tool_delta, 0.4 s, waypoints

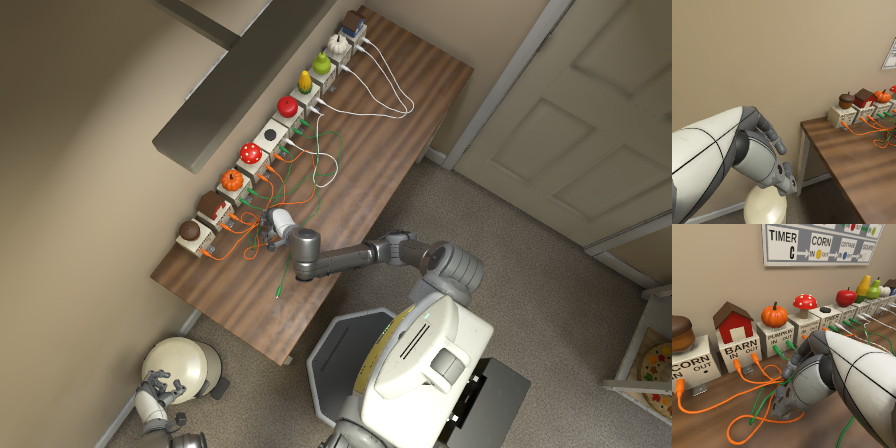R -147 1435 411, -52 85 -8, -16 0 99, 4, tips 17 36 123, 18 66 124, 7 47 80, -11 43 71. L -344 1310 -26, 30 84 46, 84 0 -54, 5, tips 17 -36 122, 18 -66 124, 7 -47 80, -11 -44 72. Base. Camera 1513, 5 96 29, 100 -6 0

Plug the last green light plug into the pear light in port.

R482432494529501455499t500500500i500499499m500500500r500500500 L500500500500500500499t500500500i500501500m500500500r500500500
